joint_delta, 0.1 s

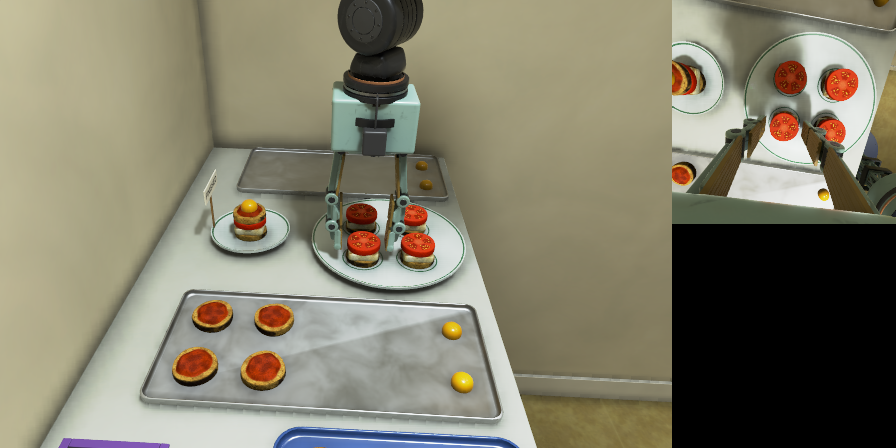R joints 31 37 120 0 23 57, 587 -340 56, 0 0 -100, -100 -3 0, 72. Torso joints 150. Camera 621 340 521, 2 -83 -55, -100 -4 3

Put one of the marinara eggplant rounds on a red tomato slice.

R500497499500504500500
